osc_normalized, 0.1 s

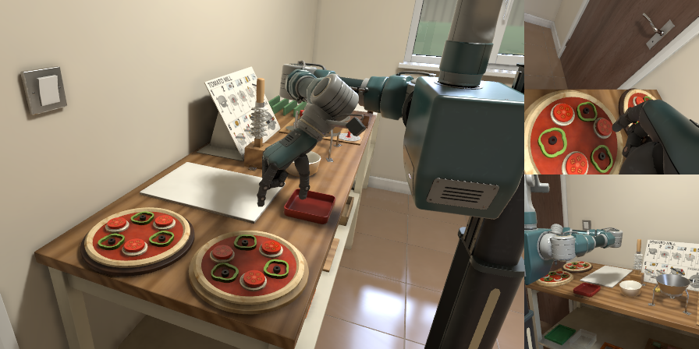R 347 84 157, 2 1 -100, 80 60 2, 54, tips 15 0 124, 15 94 125, 6 43 74, -10 40 66, -22 39 59. Base. Camera 257 728 507, 19 -89 -42, -97 -22 4

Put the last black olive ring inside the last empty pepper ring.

[0.006, -0.033, 0.015, -0.004, -0.002, 0.014, -0.13, 0.000, 0.000, 0.000, 0.000, 0.000, 0.000, 0.000, 0.000, 0.000, 0.000, 0.000, 0.000, 0.000, 0.000, 0.000, 0.000, 0.000, 0.000]
